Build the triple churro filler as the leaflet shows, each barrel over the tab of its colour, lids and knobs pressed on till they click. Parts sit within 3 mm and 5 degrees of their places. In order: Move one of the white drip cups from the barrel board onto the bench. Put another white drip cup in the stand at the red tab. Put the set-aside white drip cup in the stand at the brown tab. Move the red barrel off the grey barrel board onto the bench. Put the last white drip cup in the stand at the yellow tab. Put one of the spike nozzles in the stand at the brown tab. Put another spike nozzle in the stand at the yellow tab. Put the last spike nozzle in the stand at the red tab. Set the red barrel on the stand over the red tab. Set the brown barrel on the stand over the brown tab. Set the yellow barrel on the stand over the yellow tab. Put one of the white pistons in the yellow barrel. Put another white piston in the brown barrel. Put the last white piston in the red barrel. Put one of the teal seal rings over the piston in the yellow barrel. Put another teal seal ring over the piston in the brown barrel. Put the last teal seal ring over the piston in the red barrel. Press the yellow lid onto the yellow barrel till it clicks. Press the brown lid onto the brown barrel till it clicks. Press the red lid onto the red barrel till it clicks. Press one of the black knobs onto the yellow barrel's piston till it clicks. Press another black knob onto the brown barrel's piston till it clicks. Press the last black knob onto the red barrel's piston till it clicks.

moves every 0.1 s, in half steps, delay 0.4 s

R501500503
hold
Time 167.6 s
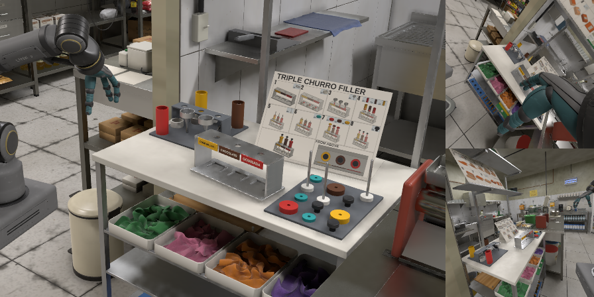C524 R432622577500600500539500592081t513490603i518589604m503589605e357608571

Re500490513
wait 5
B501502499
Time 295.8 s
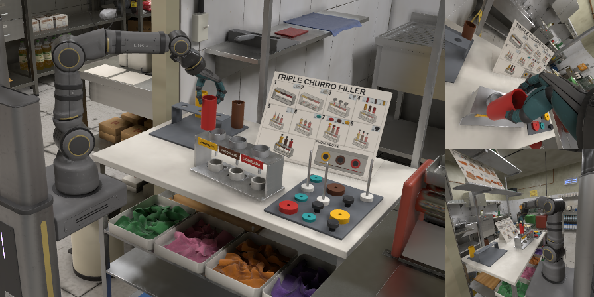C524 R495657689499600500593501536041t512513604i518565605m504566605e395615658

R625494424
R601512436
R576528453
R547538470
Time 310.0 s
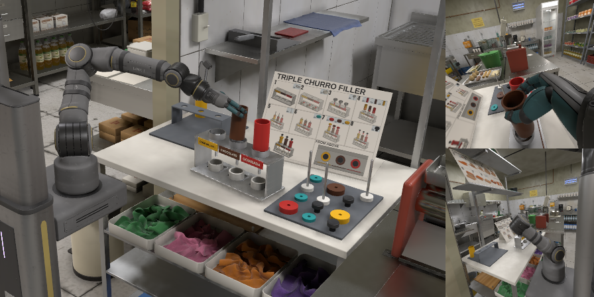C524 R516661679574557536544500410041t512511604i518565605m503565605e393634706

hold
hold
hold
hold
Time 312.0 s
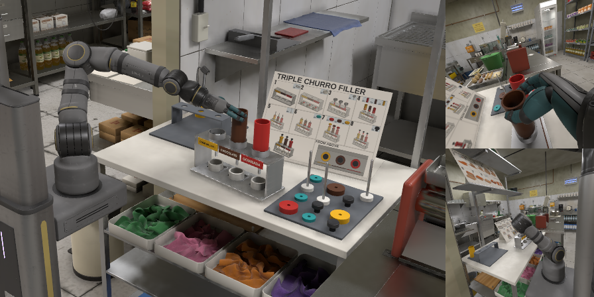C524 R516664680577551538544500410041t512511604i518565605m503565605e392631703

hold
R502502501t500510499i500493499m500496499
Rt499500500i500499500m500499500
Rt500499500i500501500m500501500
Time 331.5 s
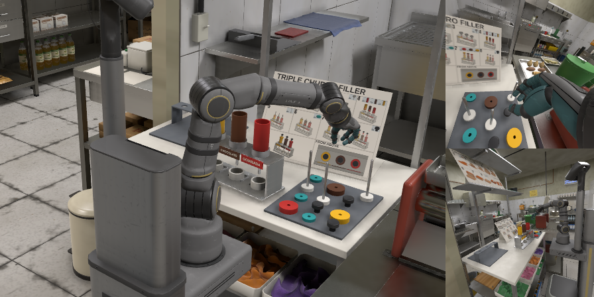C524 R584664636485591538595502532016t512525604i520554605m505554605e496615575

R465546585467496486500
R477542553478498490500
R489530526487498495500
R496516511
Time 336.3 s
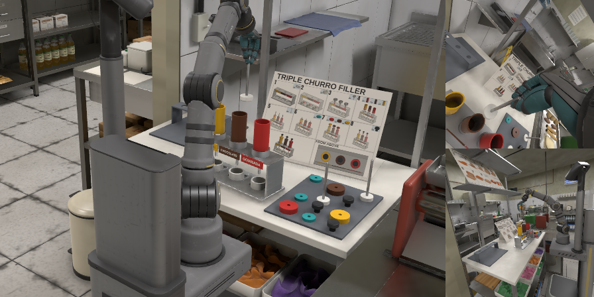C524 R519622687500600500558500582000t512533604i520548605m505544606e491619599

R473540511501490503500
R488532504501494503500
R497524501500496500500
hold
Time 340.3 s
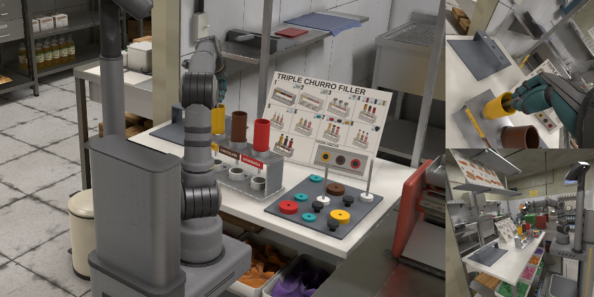C524 R500657694499600500543500590000t512533604i520548605m505543605e488616591

R503484499t500494500i500506500m500508500
R505466498t500493500m500509500
R513444494500502500500i500503500
R526434486500504500500
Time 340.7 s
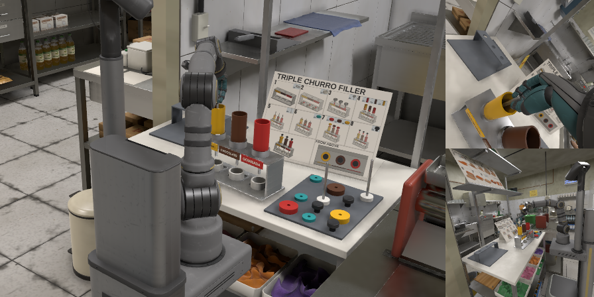C524 R500658694499600500543500590004t512531604i520550605m505545605e488616591

R555448466500508500500
R585474447500512500500t501501500i500498500m500499500
R609502433500512500500
R621518424500514500500i500499500
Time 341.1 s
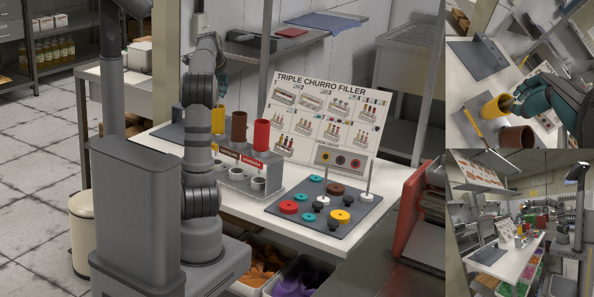C524 R500653694499600500543500590018t512525604i520555605m505554605e488616591

R626526422500512500500
R626530420500514500500e523498447
R629530419498514499500
R626532420498514499500
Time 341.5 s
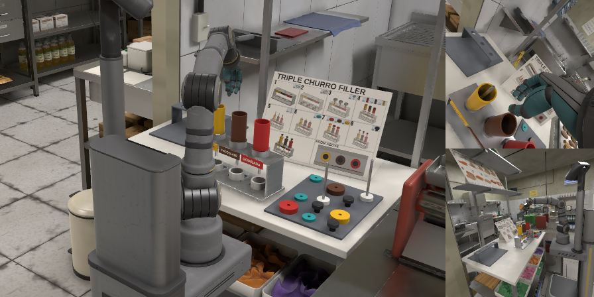C524 R512649687499600500548500588016t513525604i520554605m505554605e490616587

R629532419498514499500
R628532421500514500500
R628530421500512500500
R628530421500512500500
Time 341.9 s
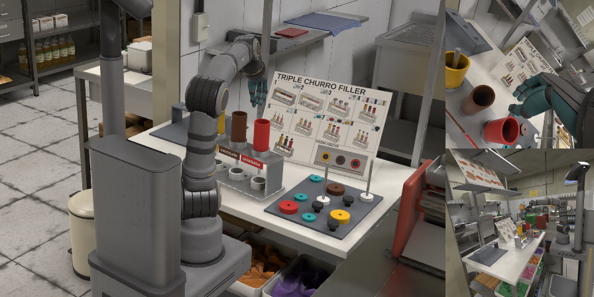C524 R531653675499600500554500584016t513525604i520554605m505554605e493615578

R629530419500514500500
R626534420498514499500
R623546423498514499500
R615560429499514497500
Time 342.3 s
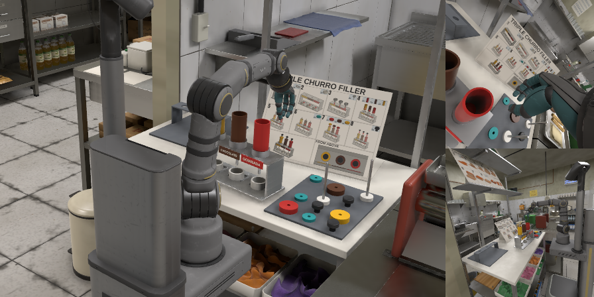C524 R551658663499600500559500580016t513525604i520554605m505554605e495615575

R594576440501514498500
R569584455501512498500
R544576471
R524562485
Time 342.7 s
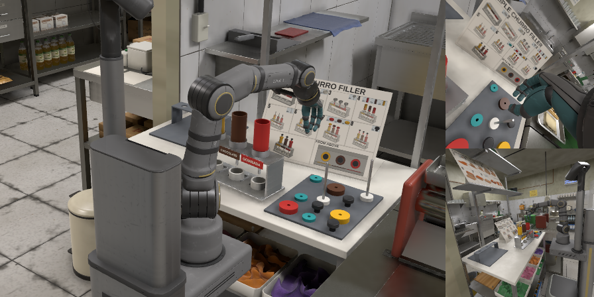C524 R569664651499600500565501576016t513525604i520554605m505554605e496615578

R511538493500504500500
hold
hold
hold
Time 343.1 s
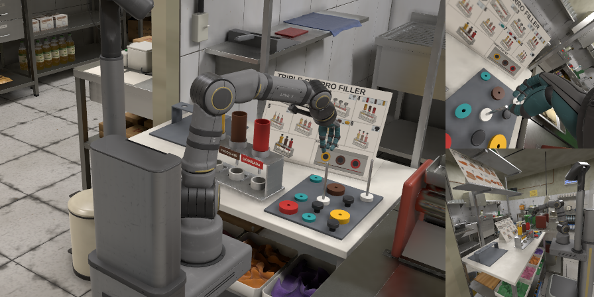C524 R580676645499600500569500573016t513525604i520554605m505554605e497616586

hold
hold
hold
hold
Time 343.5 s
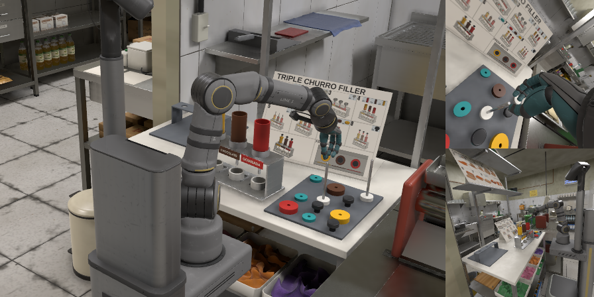C524 R581679644499600500570500571016t513525604i520554605m505554605e497616588

hold
R499500502
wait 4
R502510501
R504520501
R504538501e500504523
R502548501t500502500i500497500m500498500e501506528
R502546501t500505500i500495500m500495500
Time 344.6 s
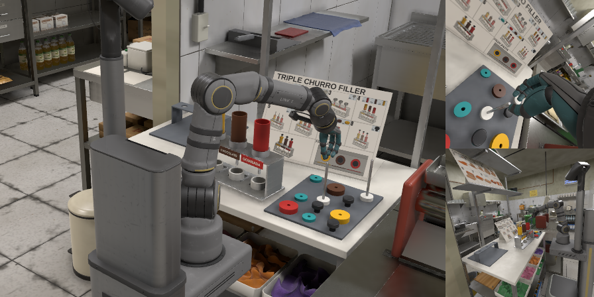C524 R580679644499600500570500571016t513525604i520554605m505554605e497616588

R502536501i500495500
R502522501t500504500i500494500m500495500
Rt500504500i500494500m500495500
Rt500504500i500494500m500495500
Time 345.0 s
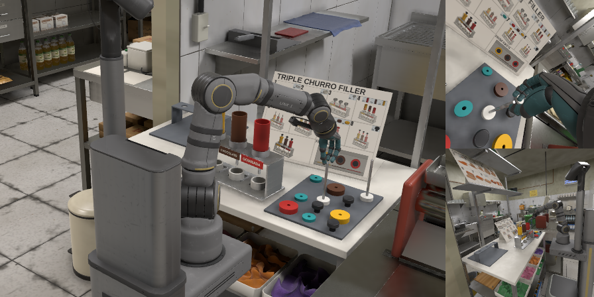C524 R581683645499600500570500572015t513526604i520553605m505553605e497617590

R500502500i500495500m500495500
Rt500503499i499498499m500499499
Ri499499499
hold
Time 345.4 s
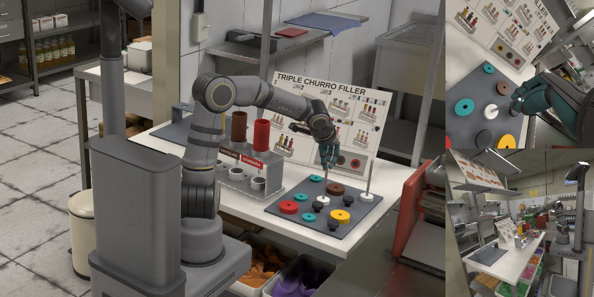C524 R581688645499600500570500571003t513531605i520546606m505546605e497617593

Ri500501500
hold
hold
R502484501
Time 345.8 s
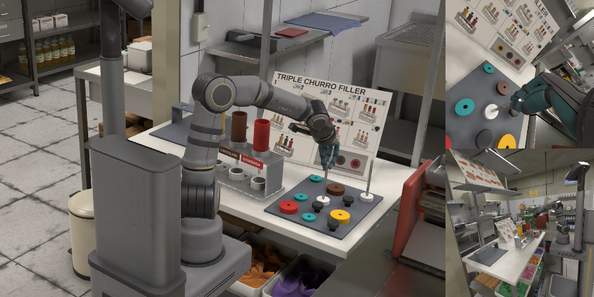C524 R581688645499600500570500571001t513531605i520542606m505545605e497617593

R500462500500498500500
R497424503
R492392506500496500500
R481368510500496500500
R471358517500496500500
R458356523500496500500
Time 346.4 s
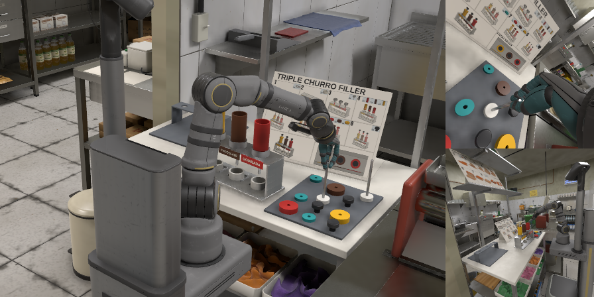C524 R581687645499600500570500572001t512531605i519542606m505546605e497617592

R444360531500496500500
R431366537500494500500
R420374546t501504499i501503500
R410384551500494500500
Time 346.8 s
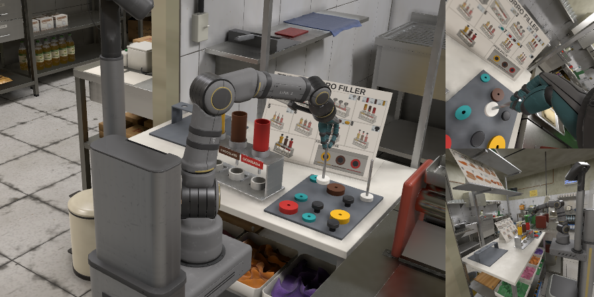C524 R578669646500600500568500573001t512531605i519542605m505546605e496616584

R399394555500494500500
R392406559499494502500
R386414563499494502500
R383424566499494502500
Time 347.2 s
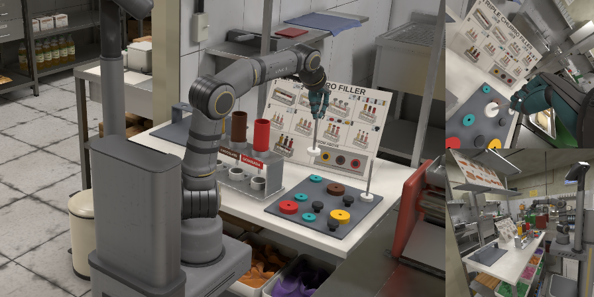C524 R569649651500600500566500575001t512531605i519542605m505546605e496615579

R379432571500492500500
R374440572500492500500
R374448572
R375468570499494502500
